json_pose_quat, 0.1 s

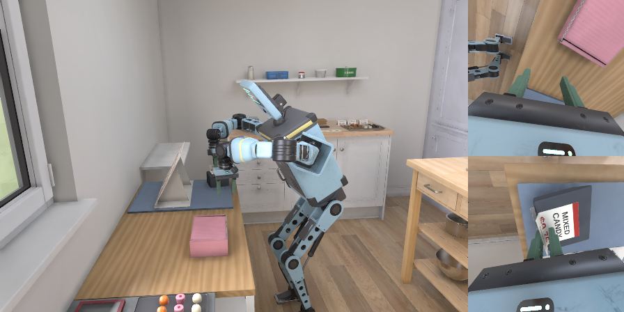R 427 -320 913, 1 14 -99, -2 99 14, 12. L 486 245 961, 1 0 -100, 100 5 1, 60. Base. Camera 816 1749 1567, -23 -93 -27, -97 25 -3
{"right": {"position": [0.427, -0.320, 0.913], "rotation": [0.005, -0.008, 0.998, 0.069], "gripper": 0.012}, "left": {"position": [0.486, 0.245, 0.961], "rotation": [0.005, 0.691, 0.723, 0.002], "gripper": 0.060}, "base": [0.000, 0.000, 0.000]}

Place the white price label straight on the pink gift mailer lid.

{"right": {"position": [0.427, -0.321, 0.911], "rotation": [0.004, -0.008, 1.000, 0.027], "gripper": 0.000}}
